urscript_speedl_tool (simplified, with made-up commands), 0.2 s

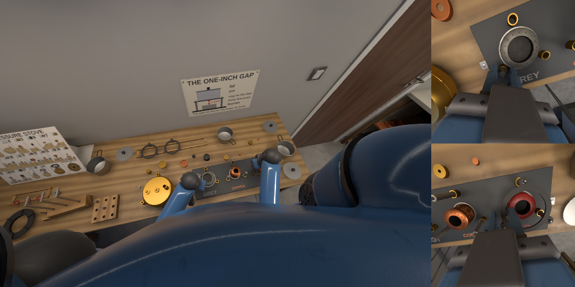R 230 775 289, -2 98 18, 98 -2 22, 28. L -90 802 195, 6 98 18, 95 0 -31, 27. Base. Camera 859, 0 87 49, 100 0 0

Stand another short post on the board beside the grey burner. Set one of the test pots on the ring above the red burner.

right: speedl(in_tool([0.038, -0.016, -0.071, 0.00, 0.00, 0.02]), a=5)
right: rq_move(179)
left: speedl(in_tool([0.011, -0.011, -0.093, 0.00, 0.00, 0.00]), a=5)
left: rq_move(183)
set_base([0.000, 0.000, 0.00])
